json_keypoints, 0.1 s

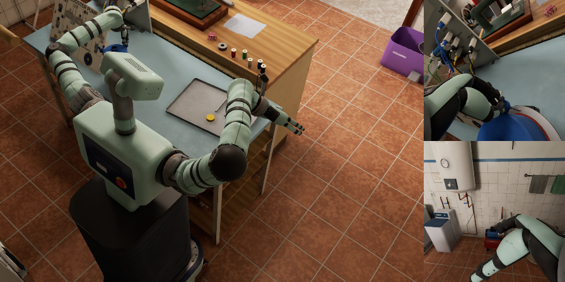R 368 -392 480, 68 -20 -71, -26 -96 2, 81, tips 13 -10 103, 18 89 104, 3 90 105. L 502 552 237, -9 -8 -99, -75 -64 12, 5, tips 13 -31 104, 20 -48 106, 5 -48 104. Base. Camera -447 -715 1438, 49 38 -79, 63 -78 1
{"right": {"points": [287.1, -368.4, 565.0, 381.7, -343.6, 479.1, 355.1, -440.6, 480.8], "thumb": [12.6, -10.3, 103.3], "index": [17.8, 89.0, 104.3], "middle": [3.4, 89.7, 105.3]}, "left": {"points": [513.3, 561.6, 355.6, 492.6, 543.9, 238.1, 511.3, 559.9, 235.0], "thumb": [13.3, -30.6, 103.7], "index": [20.4, -48.3, 105.6], "middle": [5.4, -47.7, 104.0]}, "base": [0.0, 0.0, 0.000]}

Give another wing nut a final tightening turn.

{"right": {"points": [287.9, -368.6, 564.7, 382.5, -343.8, 478.8, 355.8, -440.8, 480.5]}, "left": {"points": [513.6, 562.1, 354.7, 494.7, 545.8, 236.9, 509.8, 558.6, 234.4], "thumb": [15.2, -49.8, 96.1], "index": [17.5, -36.0, 100.5], "middle": [4.3, -41.6, 101.0]}}
